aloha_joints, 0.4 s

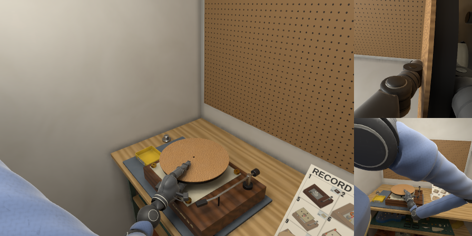R joints 28 65 -87 111 65 -10 -130, 718 -383 174, 98 16 10, 9 3 -100, 12, tips 0 6 183, 15 40 192, -15 40 192. Torso joints 898. Base. Camera 121 -862 796, 67 58 -47, 63 -77 -5
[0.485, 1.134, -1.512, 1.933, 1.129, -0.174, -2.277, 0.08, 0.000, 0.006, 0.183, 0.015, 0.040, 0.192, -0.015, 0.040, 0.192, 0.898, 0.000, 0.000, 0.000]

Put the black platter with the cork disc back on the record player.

[0.471, 1.111, -1.510, 1.898, 1.157, -0.143, -2.271, 0.00, 0.000, 0.069, 0.131, 0.015, -0.034, 0.167, -0.015, -0.035, 0.167, 0.899, 0.000, 0.000, 0.000]
